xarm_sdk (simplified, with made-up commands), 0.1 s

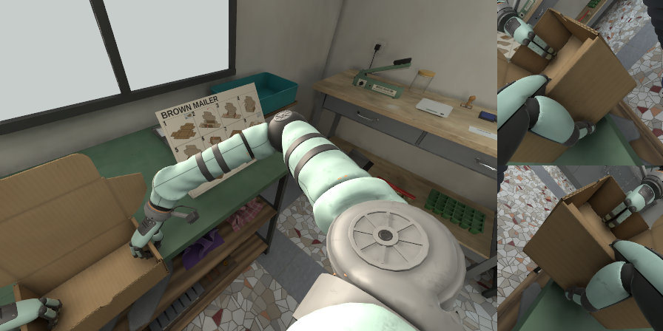R 434 -89 879, 0 -1 -100, 0 100 -1, 3, tips 13 31 103, 18 46 104, 5 47 104. L 433 135 875, -1 0 -100, -1 100 0, 3, tips 13 -32 103, 18 -47 104, 2 -48 104. Base. Head -45 38. Camera 99 -54 1419, 50 -56 -66, -70 -71 6
right.set_servo_cartesian([434.4, -88.8, 878.7, -179.4, 0.0, -180.0])
right.set_gripper_position(31)
right.move_thumb(12.9, 30.7, 103.5)
right.move_index(17.7, 45.9, 103.9)
right.move_middle(5.0, 46.7, 103.5)
left.set_servo_cartesian([433.4, 135.1, 875.3, -179.9, -0.4, -179.4])
left.set_gripper_position(32)
left.move_thumb(13.0, -31.5, 103.4)
left.move_index(18.0, -46.7, 103.7)
left.move_middle(2.3, -47.5, 103.5)
base.move(0.0, 0.0, 0.0)
head.move(-44.9, 38.1)

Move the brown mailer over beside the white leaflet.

right.set_servo_cartesian([434.7, -92.4, 877.9, -179.9, 0.0, -180.0])
right.set_gripper_position(0)
right.move_thumb(18.7, 67.3, 80.0)
right.move_index(15.9, 22.0, 89.8)
right.move_middle(3.7, 36.2, 97.7)
left.set_servo_cartesian([433.7, 133.5, 875.4, -179.6, -0.4, -179.4])
left.set_gripper_position(0)
left.move_thumb(18.4, -67.8, 79.6)
left.move_index(16.0, -25.7, 91.7)
left.move_middle(4.5, -37.5, 99.1)
base.move(0.0, -36.7, 0.0)
head.move(-44.8, 38.1)
